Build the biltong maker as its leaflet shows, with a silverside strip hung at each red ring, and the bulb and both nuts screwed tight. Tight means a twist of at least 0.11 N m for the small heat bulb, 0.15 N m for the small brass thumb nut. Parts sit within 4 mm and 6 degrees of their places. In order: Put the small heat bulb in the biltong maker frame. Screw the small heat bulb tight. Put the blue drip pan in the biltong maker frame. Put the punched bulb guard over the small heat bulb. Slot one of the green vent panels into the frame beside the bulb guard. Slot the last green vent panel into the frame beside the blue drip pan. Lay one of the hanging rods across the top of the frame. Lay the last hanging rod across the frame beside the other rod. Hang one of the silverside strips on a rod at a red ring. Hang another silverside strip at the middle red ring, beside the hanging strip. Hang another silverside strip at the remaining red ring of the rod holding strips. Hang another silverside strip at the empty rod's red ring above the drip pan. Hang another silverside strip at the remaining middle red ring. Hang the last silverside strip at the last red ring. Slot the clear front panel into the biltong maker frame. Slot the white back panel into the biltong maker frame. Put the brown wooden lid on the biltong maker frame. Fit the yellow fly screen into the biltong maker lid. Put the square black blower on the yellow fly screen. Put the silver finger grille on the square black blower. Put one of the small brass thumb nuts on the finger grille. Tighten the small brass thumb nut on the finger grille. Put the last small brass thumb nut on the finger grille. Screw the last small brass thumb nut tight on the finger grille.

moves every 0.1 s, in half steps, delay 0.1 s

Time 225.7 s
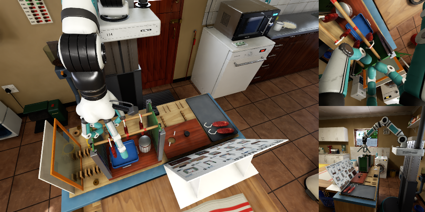C550 R456605313495600493408493462013t500485632i612464629m509512633r491512633l388464630e448488403

hold
hold
R498500504
hold
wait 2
R528496517500504500500
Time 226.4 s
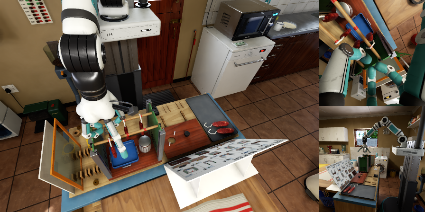C550 R456606313495600493408493462013t500485632i612464629m509512633r491512633l387463629e448488403

R559496531500508498500
R584494544498508498500
R593496551498510498500
R599498553500510498500
R599504551500510498500
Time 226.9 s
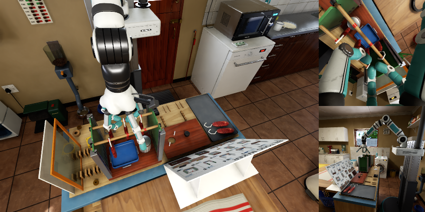C550 R472605321496600492406493468013t500485632i612464629m509512633r491512633l387463629e454485407

R597512549500510496500
R595522549500510496500
R591532550500508498500
R589540548500506498500
R585550546500506496500
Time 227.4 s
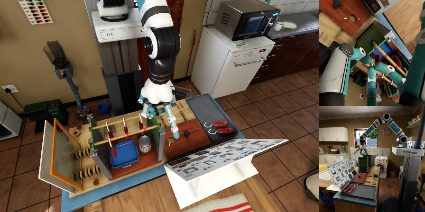C550 R499610334496600493403495476014t500485632i612464629m509512633r491512633l387463629e466485411

R582558543500506496500
R578562541500506498500
R578564541
R578564541498504498500
R578562541498504498500
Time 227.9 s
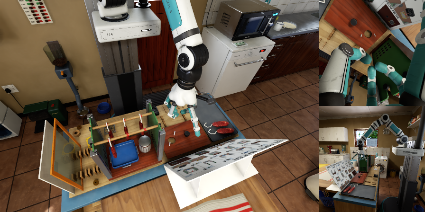C550 R522626345497600493402496481014t500485632i612464629m509512633r491512633l387463629e480493410

R578562543500504498500
R578562543500504498500
R578564541500504496500
R578564541500504496500
R576566541500504498500
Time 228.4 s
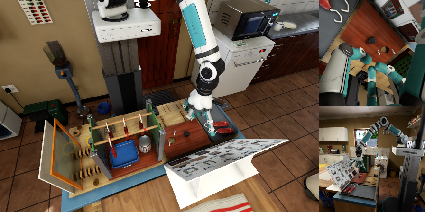C550 R544643356497600493401496485014t500485632i612464629m509512633r491512633l387463629e495507410

R572568542498504498500
R568572542498502496500
R564572539501500494500
R556566537
R547556531500500496500
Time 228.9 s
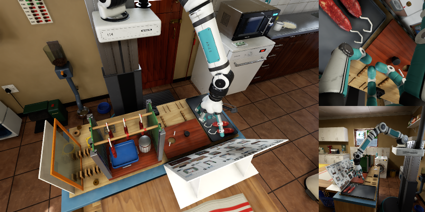C550 R563663367499600494401498488014t500485632i612464629m509512633r491512633l387463629e508525413

R534540522
R521526514
R509512507
R500502504500500498500
R498496502
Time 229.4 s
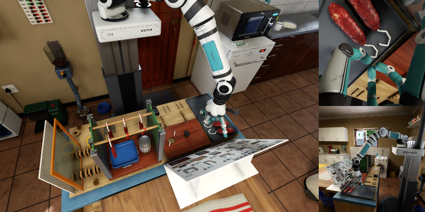C550 R572673372500600494401499488014t500485632i612464629m509512633r491512633l387463629e513537415

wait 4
R496496500
hold
hold
hold
R500526502
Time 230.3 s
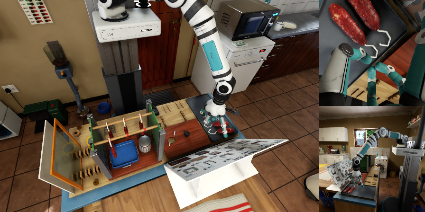C550 R572673372501600494401500488014t500485632i612464629m509512633r491512633l387463629e513536415

R500552502
R498554502
R500534500
R498520502
R498510502
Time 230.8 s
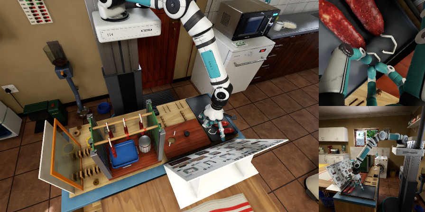C550 R573683372501600494401500488014t500485632i612464629m509512633r491512633l387463629e514546414

R502502502
R506500503
R508500503t500499501
R506498503
R502492502t500498501r500501500
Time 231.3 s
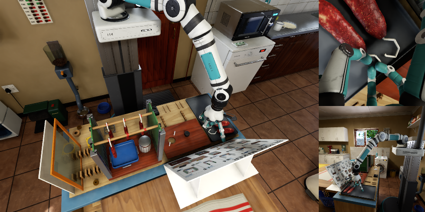C550 R574684372501600494401500488013t500486632i612464629m509512633r491512633l387463629e514548415

R498488502
R484484500
R470486497
R470498497t500501500
R482510498
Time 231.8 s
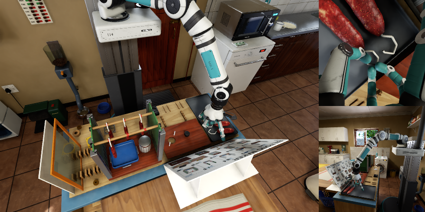C550 R572682372501600494401500488015t500484633i612464629m509512633r491512633l387463629e514544414

R490516501502500500500
R496512502504500500500
R498504502504500500500
hold
hold
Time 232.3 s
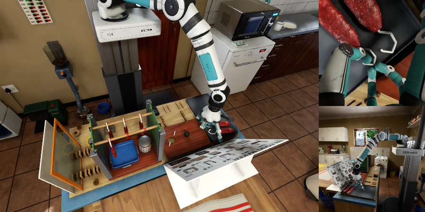C550 R570685372501600496401500488014t500485633i612464629m508511632r491512633l387463629e513546413

Rt500502500m499500501r501498500
R496500502t500505500m497497501r503496500
R494500501t500505500r503496500
Rt500505500m497497501r503496500
Rt500505500m497497501r503496500
Rt500505500m497496502r504495501
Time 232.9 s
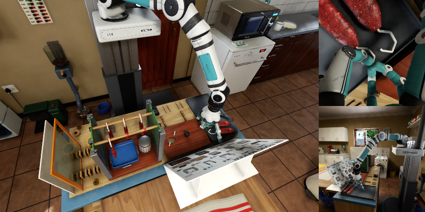C550 R569685372500600496401500488004t500491633i612464629m506507632r494509633l387463629e513546413

Rt500502498m499499499r501499498l501500501
Rt500504495i498500502m498498496r502497496l503501503
Ri496501504r502498495l506502505
Ri494502505r502498497l507503506
R496500502i494502505l506502505
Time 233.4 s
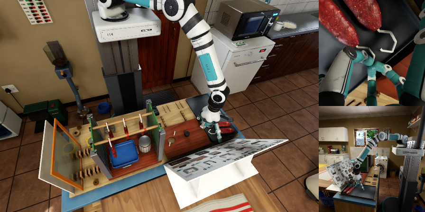C550 R569685372500600496401500488001t500492633i611464631m505507633r494507633l390464632e513546413

R494500501i494502505l506502505
Ri494502505l506502505
Ri494502504
R496496500i494502504r502498499l504502503
R496476502
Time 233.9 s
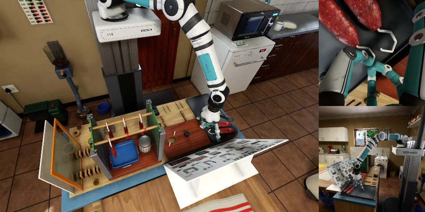C550 R569685372501600497401500488002t500492633i605466636m505507632r494507633l394465635e513546413

R500454502i494502504
R510436503i494502504r501499499l504501503
R518430504
R526430505
R534430504i498501501r501500500l501500500
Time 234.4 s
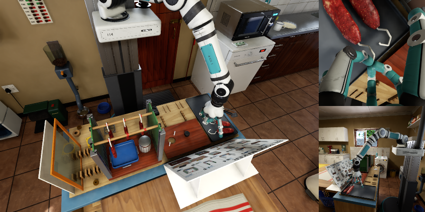C550 R571674372501600496401500488001t500491634i597468641m505506632r494507632l399467639e512537414

R544434507
R551438508
R555448510t500505495m498499499r501501501l503501502
R555456508
R549468508i499500501l504502503
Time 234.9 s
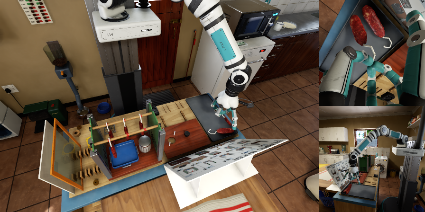C550 R584657373501600496401500488001t500491634i595469642m505506631r495507632l401468640e514532418

R544476507t500505495i498501501
R536484506i497501502r502497497
R530484505
R518478504
R504468502t500503498i500500499m498499499r501498499l499499499
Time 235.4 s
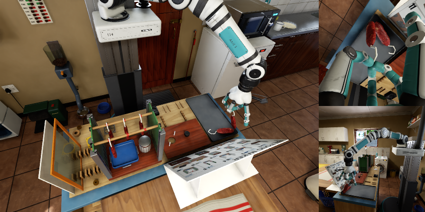C550 R596652375500600496401500488001t500492632i593470644m505507632r495508632l405469643e517539421

R492458501i503499498l498499498
R486454500i504498497
R490470501i504498498
R494488501
hold
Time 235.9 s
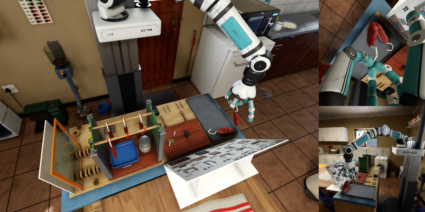C550 R595643375501600496401500488001t500492632i595469642m505507632r495508633l403469641e516532421

Ri501500499l499500500
R492494499
R471480489
R446466476
R425450465502500500500t500503497i500500501m498498498r502498498
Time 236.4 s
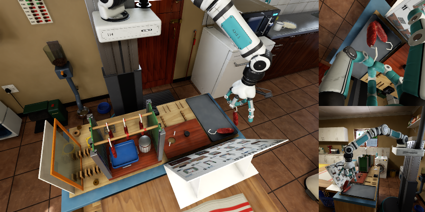C550 R593642374500600496401500488001t500492632i597468640m505507632r495508633l402468641e515530421

R414444460r501498498
R410442458502500500500i499501501
R408444457i498501501r502497498l501500500
R408442457502500502500t500504497i498501501l502500501
R410442458504500502500i496501502m497497497r502497497l503501502
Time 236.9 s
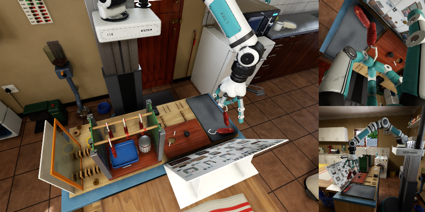C550 R569627362501600498401501488001t500492632i596469642m505507632r495508633l403469641e500506416

R410442458i495501502l505502503
R410442458502500502500t500503497i496501502m498498498r502497498l504501502
R410440458504498502500i499500500r502498498l501500500
R410442458i502500499
R410442456504500504500
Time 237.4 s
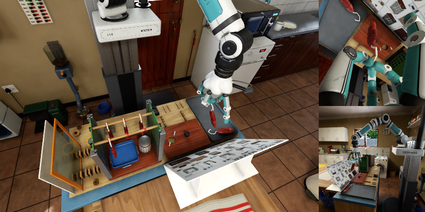C550 R548614352500600500401500487001t500492632i592470644m505507632r495507632l407470644e488496414

R410442456504500504500t500503498
R412440458504498504500
R410440458504498502500
R410440458504498502500
R410440458504498504500t500502498i502499499l499500499
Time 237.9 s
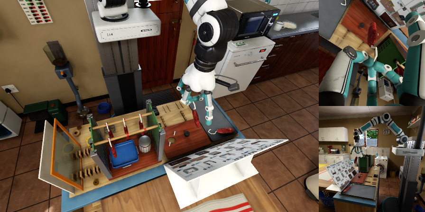C550 R525598340498600503401498486001t500492632i593470643m505507632r495507632l406469643e475488412

R412440458504498504500l498500499
R412442456506500503500
R410444456506500503500
R406450455504498504500t500503498i499500500l501500501
R402462455504496504500t500504497i498501501r502497497l503500501
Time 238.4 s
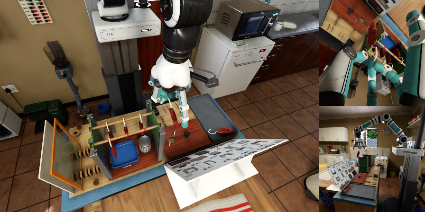C550 R502583328495600508401496485001t500492632i595469642m505507632r495507632l404469642e465485410

R402474455504494502500i497501502m497497497l504501502
R412486458502494502500i497501502l504501502
R424494463502496502500t500503498m498498498r502497498
R443498473502496502500t500502498i501500500r502498498l499500500
R462498484i503499499l497499498
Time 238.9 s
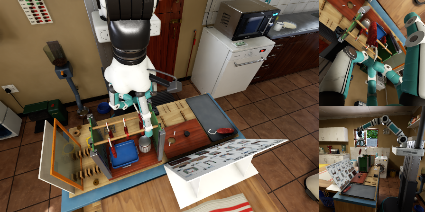C550 R477577315493599511402495480001t500492632i592470644m505507632r495507632l409470644e456488404

R481496494i503499498l496499498
Ri502499498r501498498
R498498502
hold
hold
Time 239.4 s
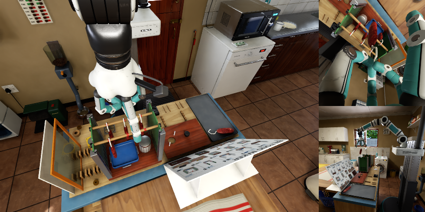C550 R473577314492599510402494479001t500492632i595469642m505507632r495507632l405469642e455489403

Ri501500500l499500499
R498504504
R500538504502502500500
R500574504504504502500
R500592502
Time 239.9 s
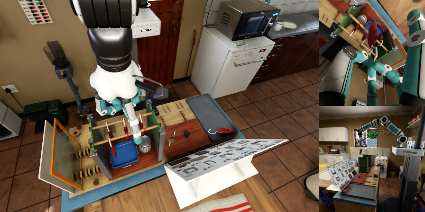C550 R473580314492599511402494480001t500492632i596469641m505507632r495507632l404469641e455490402

R500592502
R498586504
R498578504t500503498i499500500r502498498l501500501
R498562502i497501501m497498498r502497498l503501502
R498548502i496501502l505501503
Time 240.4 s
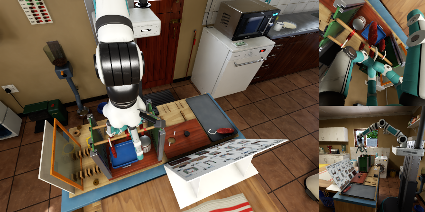C550 R474604314491599513402493481001t500492632i596469642m505507632r495507632l404469641e457498395

R498540502i496501502l505501503
R497538506i496501502m497498497l504501502
R492526517l503501501
R487516529
R486514531
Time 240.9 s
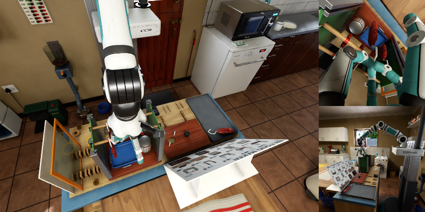C550 R473616315491599513402493481001t500492632i591470644m505506632r495507632l410471645e458501393

R489516525
R493516511
R496514500
R498512496
R498510498
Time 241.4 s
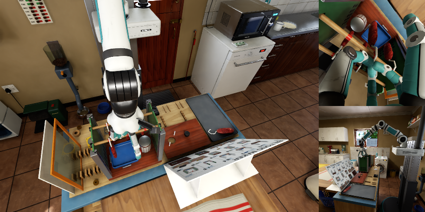C550 R471620319491599512402493481001t500492632i590471644m505506632r495507632l411471645e457500393

hold
hold
hold
hold
Rt500502498m498498498r502498498
Rt500501499m499499499r501499499
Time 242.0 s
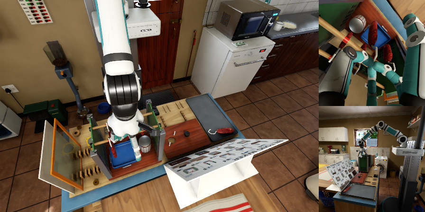C550 R471622319491599512402493481001t500492632i590471644m505506632r495507632l411471645e457501393

Rt500499500m500501500r500501500
Rr499501500
Rt500499500m501501500r499501500
Rt500498500i501500499m501501500r499501500l498500499
Rt500495500i511497494m503504500r497504500l489496494
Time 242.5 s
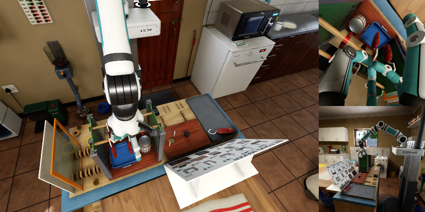C550 R471622319491599512402493481003t500491632i590471644m506507632r494508633l411471645e457501393

Rt500495500i516495490l484495491
R498500502l487496492
Ri510497493m501502501l488496491
Ri507498495l491497493
Ri506498496
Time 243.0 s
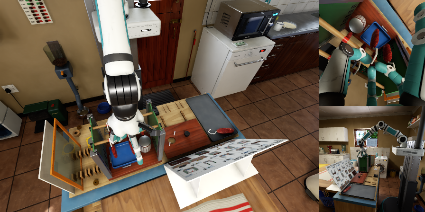C550 R471622319491599512402493481013t500486633i606466635m509511632r491512633l394466635e457501393

R498496504i504498496l497499497
R498484502
R498470502i502499498l498499498
R498454502l497499497
R498442502
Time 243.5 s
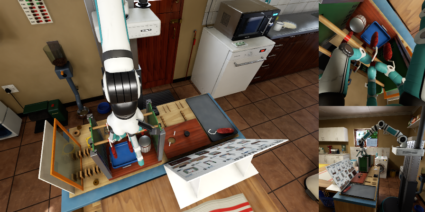C550 R471619319491599512402493481014t500485633i612463629m509512633r491512633l389464631e457500394

R498436502
R498442502
R498464502
R498486502
hold
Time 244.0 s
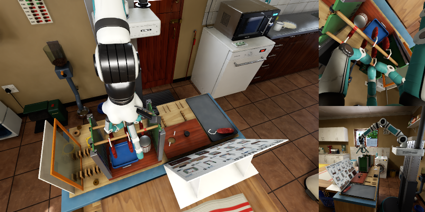C550 R471605319491599512402493481014t500485633i613463629m509512633r491512633l388464630e456494398

hold
hold
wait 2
R500500504
hold
hold
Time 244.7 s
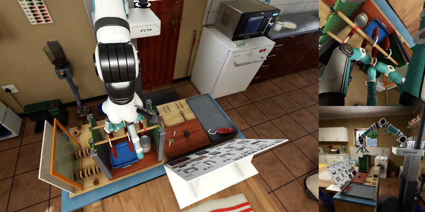C550 R472606319491599512402493481014t500485633i613463629m509512633r491512633l388464630e456494398

hold
R498504502500494480500t500496500m502503500r498503500
R500510504500488460500t500493500m504506500r496505500
R496512504499484452500t500490500m506508500r495508500
R498514502497484451500t500492500m505507500r495507500
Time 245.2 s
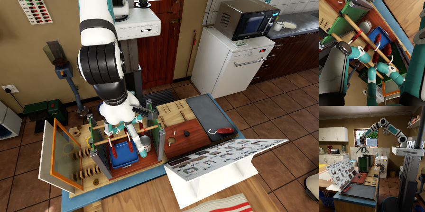C550 R473607319508599513404511475023t500480633i613463629m511515633r488515632l388464630e453493398

R498512502496488461500
R500508502497492473500
R500502502498496486500
R500498502501498494500
R500496502500500498500
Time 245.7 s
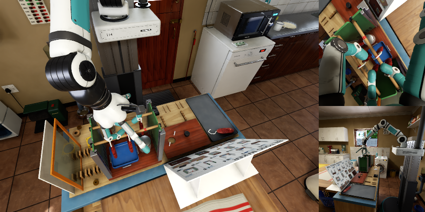C550 R473609319532594512412534467036t500474632i613463629m515521633r484521633l388464630e446494397

R498498502
hold
R498502504
R500524504
R500546502
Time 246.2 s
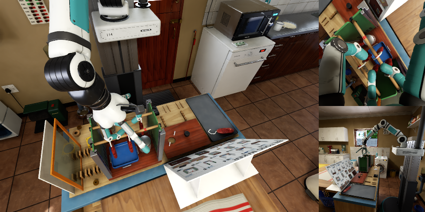C550 R473610319532594512412534467036t500474633i613463629m515521633r484521633l388464630e446494396

R498552502
R498544502
R498534502
R500524504
R502512504
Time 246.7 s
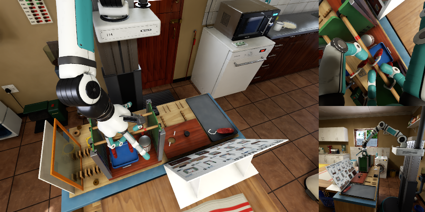C550 R473622319532594512412535467036t500474633i613463629m515521633r484521633l388464630e446500392

R504502504
R506498505
R506498505
R504496504
R500496502
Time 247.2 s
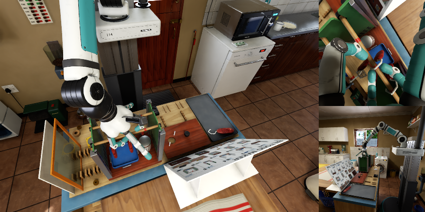C550 R475623320532594512412534467037t500474633i613463629m515521633r484521633l388464630e447500392

R492498499
R486498498
R490488499
R496476500
R498468502
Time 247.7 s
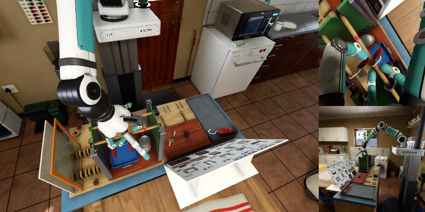C550 R473622319532594512412534467037t500474633i613463629m515521633r484521633l388464630e446500392

R500464504
R500452502
R500442502
R498440502
R498448502
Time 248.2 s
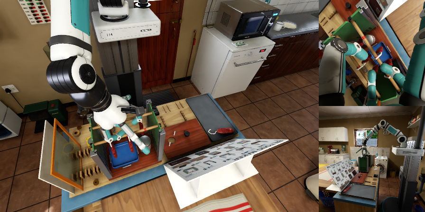C550 R473610319532594512412534467037t500474633i613463629m515521633r484521633l388464630e446495396

R498468502
hold
hold
hold
R526502517499500506500t500502500m499499500r501499500l499500499
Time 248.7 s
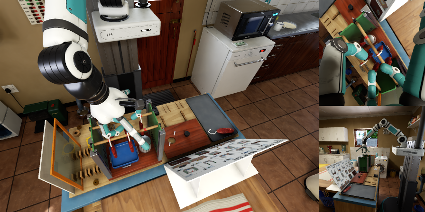C550 R473604319532594512412534467037t500474633i613463629m515521633r484521633l388464630e446492398

R557508533498502514500t500506500m497496500r503496500
R584512544498504520500t500509500m495493500r505493500
R595514549498504522500t500505500m497496500
R599516551496506522500t500504500m497496500r503496500
R597518551496506522500t500500499m500499500r500500499
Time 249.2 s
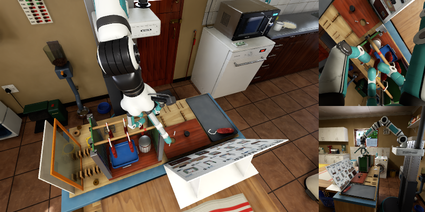C550 R491608328518598510407520469022t500482633i613463629m511516633r489515633l390464632e455489403

R593526549498508520500t500502498i498501502m498498498r501499498l499500499
R591534548498510516500t500501500i500500501m499499500r501499500l498499498
R587546546499514512500t500500501m499500500r500500501
R584552542499516508500t500501499i498501502m499498499r501499499l499499498
R580558541499514506500t500503498i494502505m498496498r502497498l503501503
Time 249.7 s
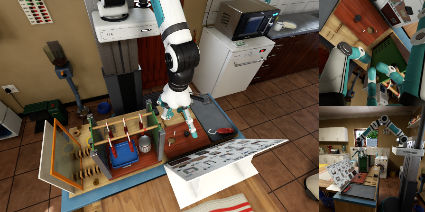C550 R516618341503600507403505478019t500483632i613463629m510514632r490514632l389464631e472492406

R578558539500512504500i493503506l506502505
R578560541500508502500i493502505l506502505
R578560541500506500500t500499502i508497493m500501502r499501502l494498494
R578560539t500498502m501502502r499501502l492498493
R578560539t500501500i509497492m499500500r500499500l495499496
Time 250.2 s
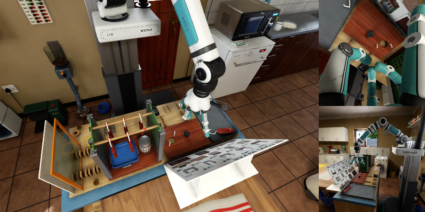C550 R538634351500600507401501487013t500485631i605466636m508511632r491512631l393465634e487503406

R578560541498502500500t500500501i505499496m500500501r500501500l495499496
R580560541t500502499i501500499m499498499r501499499l498499498
R580560539t500500501i502500498m501501501r500500501l498499498
R578560539l498499498
R576560539500502500500t500499501
